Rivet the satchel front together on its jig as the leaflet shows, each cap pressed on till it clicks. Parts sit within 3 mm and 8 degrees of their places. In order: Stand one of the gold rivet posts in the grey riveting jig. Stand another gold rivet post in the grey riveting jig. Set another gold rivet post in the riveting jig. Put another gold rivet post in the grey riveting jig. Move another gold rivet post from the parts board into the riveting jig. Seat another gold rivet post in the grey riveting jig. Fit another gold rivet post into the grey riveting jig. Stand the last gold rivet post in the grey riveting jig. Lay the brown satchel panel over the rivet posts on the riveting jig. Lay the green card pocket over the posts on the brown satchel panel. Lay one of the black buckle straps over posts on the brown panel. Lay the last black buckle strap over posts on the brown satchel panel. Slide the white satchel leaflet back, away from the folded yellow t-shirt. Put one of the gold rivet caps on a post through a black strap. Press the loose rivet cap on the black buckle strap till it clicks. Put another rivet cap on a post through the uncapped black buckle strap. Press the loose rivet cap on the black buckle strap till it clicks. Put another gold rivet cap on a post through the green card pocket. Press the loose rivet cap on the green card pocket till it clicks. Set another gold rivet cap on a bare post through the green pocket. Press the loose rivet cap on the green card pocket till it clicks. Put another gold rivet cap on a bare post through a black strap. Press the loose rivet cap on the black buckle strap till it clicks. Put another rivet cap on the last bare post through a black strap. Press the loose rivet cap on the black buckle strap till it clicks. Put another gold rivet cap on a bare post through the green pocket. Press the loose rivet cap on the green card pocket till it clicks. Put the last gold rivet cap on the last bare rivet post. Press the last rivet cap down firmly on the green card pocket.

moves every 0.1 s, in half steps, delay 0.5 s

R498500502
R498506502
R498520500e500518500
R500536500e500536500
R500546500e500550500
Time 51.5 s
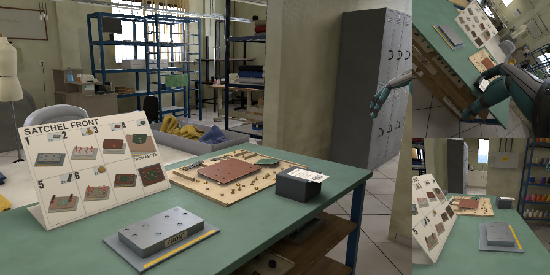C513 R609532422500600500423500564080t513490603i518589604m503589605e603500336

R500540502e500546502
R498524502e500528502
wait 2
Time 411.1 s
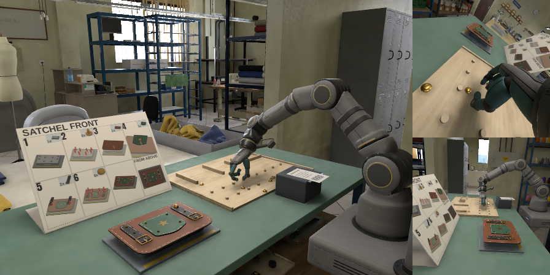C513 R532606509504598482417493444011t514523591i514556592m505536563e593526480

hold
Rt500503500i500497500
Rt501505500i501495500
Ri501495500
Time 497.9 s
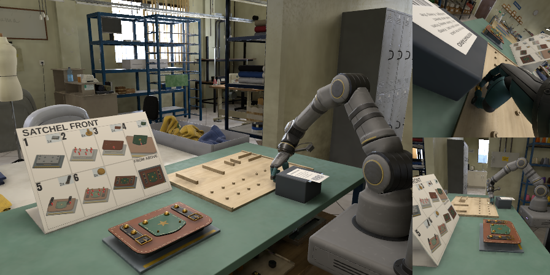C513 R569611518504598482417493444004t515526590i515549591m506537557e608523484

R444422444498504500500
R424454425498508500500
R414482412498510500500
R407496408500510500500
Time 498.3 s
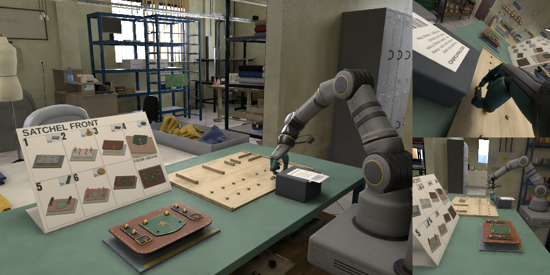C513 R567601517504598482417493444004t515526590i515549591m506537557e609520480

R407500408500510500500
R407500406500510500500
R407498406498512500500i501497499
R407498406500512502500t500503499i501496499
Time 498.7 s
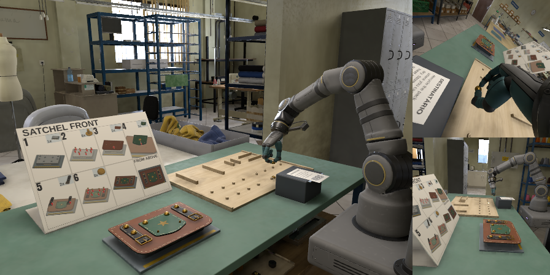C513 R557589507503598482416493447004t515526590i515549591m506537557e609514470

R407500408500510502500m500500499
R407500408500510502500t500504498i501496498
R407500408500510502500i500495498m500500498
R407498406500512502500
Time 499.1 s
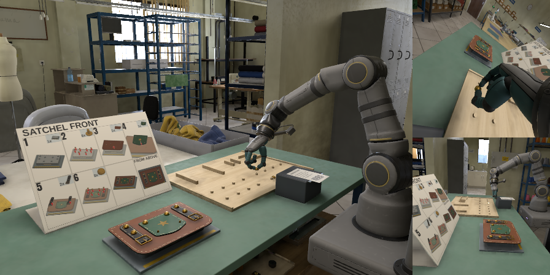C513 R540589490503598482412494452004t515527590i515549591m506537557e607511463

R407498406500512502500
R405498407500512500500
R405500409500510500500
R405500409500510502500
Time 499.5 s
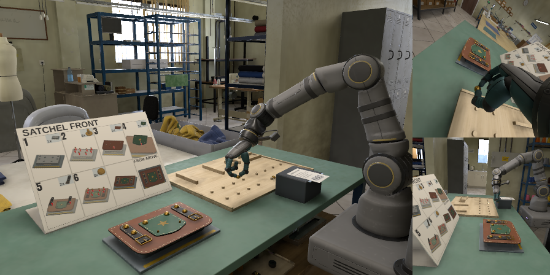C513 R523589473501598482409493458003t515527590i516548592m506537556e605510458

R405500409500510502500
R407498408500512502500
R407500408500512502500
R407502410500512502500
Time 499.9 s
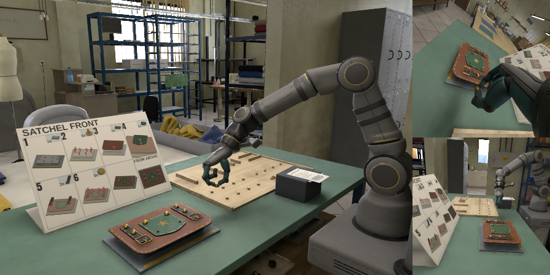C513 R506589456500598482407494465003t515526590i515548592m506537555e599511457

R416518418500508502500
R429542433500506502500
R451556453
R470554474
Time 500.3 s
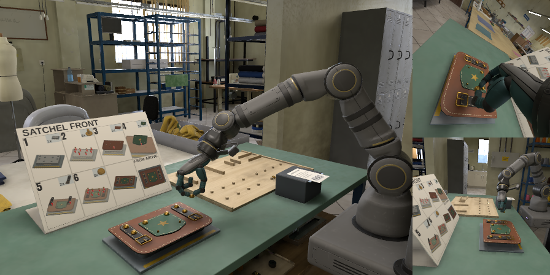C513 R489589439499598482405494471004t515526590i515548592m506537555e588516454

R483536491
R494518498t500504499i501496497
Rt500503500i501497498m500500501
Rt500503499
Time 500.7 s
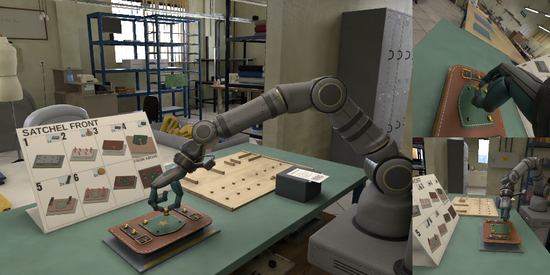C513 R475593425498598481403494475004t515526590i515548592m506537555e576523448

Rm500500502
hold
hold
hold
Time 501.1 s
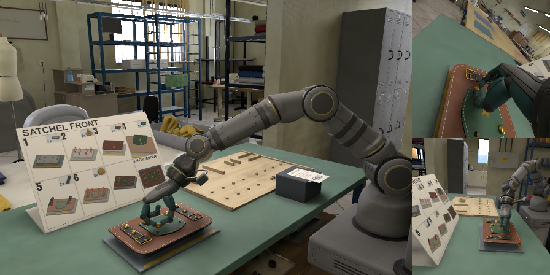C513 R472599422498598482403493476004t514526591i515548592m506537555e571528446

hold
hold
hold
R502498504
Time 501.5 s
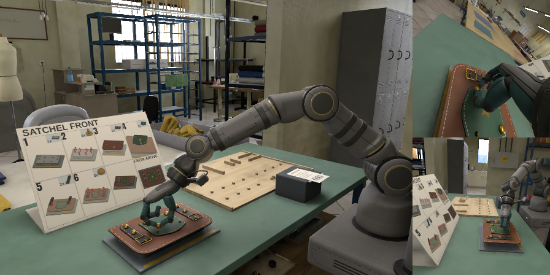C513 R472600422498598482403493476004t515526591i516548592m506537557e571528446

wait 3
R498506502
R496512502
R496512502
hold
hold
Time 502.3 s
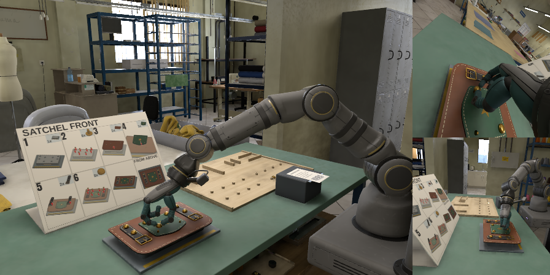C513 R472599422498598482403493476004t515526591i516548592m506537557e571528447

hold
R502500504
hold
R502502504
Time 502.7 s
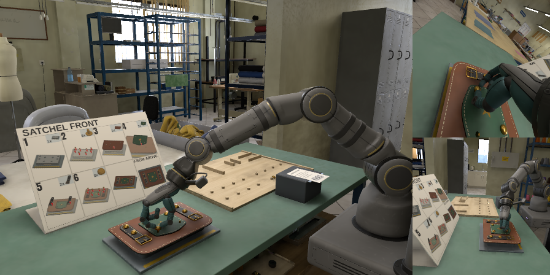C513 R471601422498598482403493476004t515526591i516548592m506537557e570529447

R502502502
R502504502
R500504502
R500504500
R500504500
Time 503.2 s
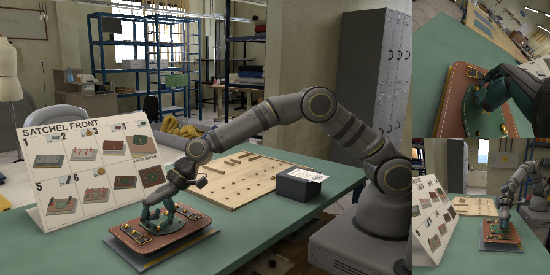C513 R472602423498598482403493476004t515526591i516548592m506537557e570529447

hold
hold
R502500502
Ri500498499
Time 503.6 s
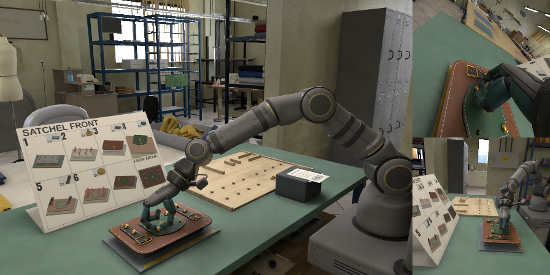C513 R472602423497598482403493476004t515526591i516548592m506537557e570530447

Rt500501500i500499500
Rt500499500i500501500
Rt500498500
Rt500497500i500502500
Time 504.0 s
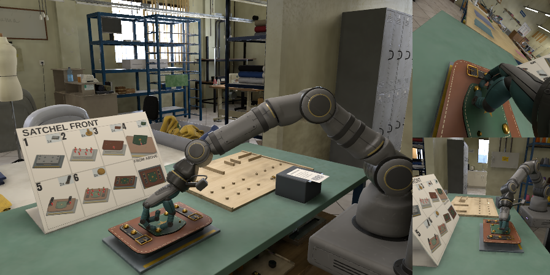C513 R472603423498598482403493476004t514526591i516548592m506537557e570530447

Rt500497500i500503500
Rt500499500
Rt500501500i499504500m500500503
R500496502t500502500m500499504
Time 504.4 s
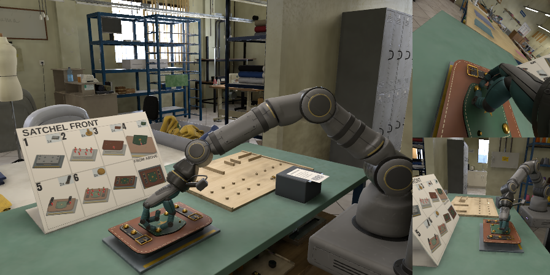C513 R472603423498598482403493476004t514526590i516548592m506537557e570530447

R500492502m500500504
R502488502
Rm500500502
R502494502
hold
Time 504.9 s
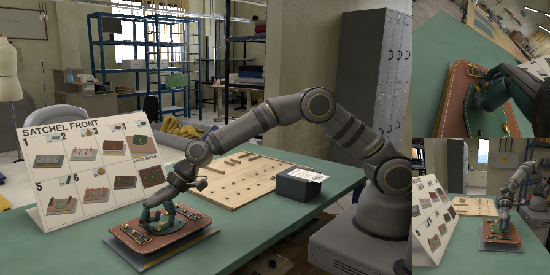C513 R472603423498598482403493476008t514524590i515552592m506537557e570530447

hold
Rt500504500i500495500
hold
Ri500495500
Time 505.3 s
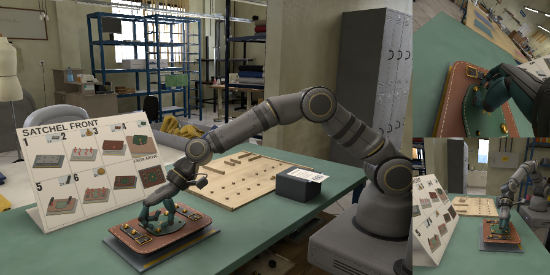C513 R472602423497598482403493476008t514525590i515554592m506537561e570529447

Rt500502500i500497500
Rt500502500
Rt500498500i500499499
Rt501501499i501496498m500500499
Rt500501500i500500499m499500500
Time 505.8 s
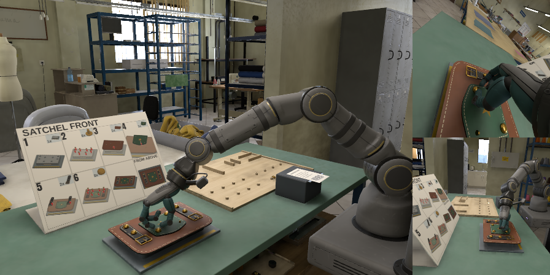C513 R472601423498598482403493476001t514529590i515549592m506536562e570529447

Rt500502499i500499499
R500502500t500502501i500502501m500500501
R500504500i500501501
R500508502
R502508502
R502512502
hold
R500512500t499498501
